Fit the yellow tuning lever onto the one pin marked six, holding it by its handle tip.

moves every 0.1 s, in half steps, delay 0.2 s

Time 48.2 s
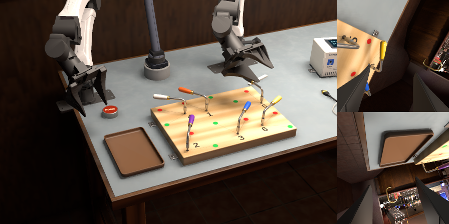C533 R443693541558560445573491567075 L573683575551557436541418460075

L499484503
hold
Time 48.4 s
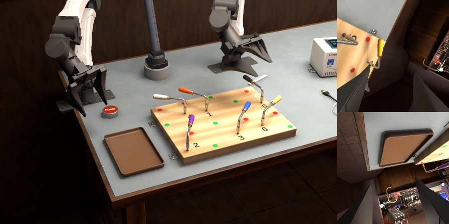C533 R443693541558560445573491567075 L572680576551557436541418460075

hold
hold
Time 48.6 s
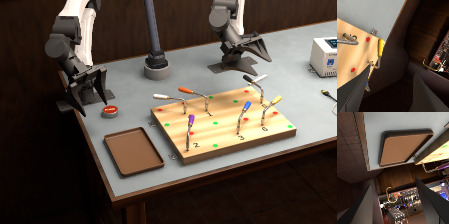C533 R443693541558560445573491567075 L572680576551557436541418460075

hold
hold
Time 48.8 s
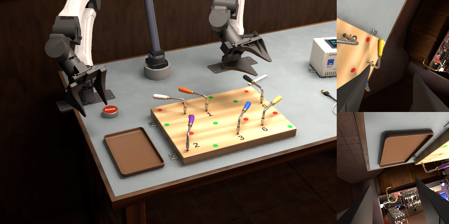C533 R443693541558560445573491567075 L572680576551557436541418460075

hold
hold
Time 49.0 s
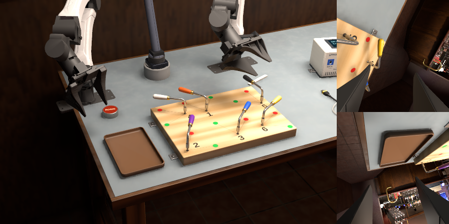C533 R443693541558560445573491567075 L572680576551557436541418460075

hold
